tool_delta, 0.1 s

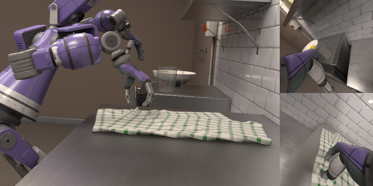R 3 197 1101, -1 100 1, 98 2 -17, 40, tips 15 19 124, 21 74 125, 4 74 125, -13 75 122. L -28 71 1691, 0 100 0, -75 0 -66, 96, tips 15 12 123, 21 -106 124, 4 -106 125, -13 -107 122. Camera 1144, 1 15 99, 100 -6 0

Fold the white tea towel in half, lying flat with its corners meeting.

R500498514497500500499t500500500i500500500m500500500r500500500 L500500500
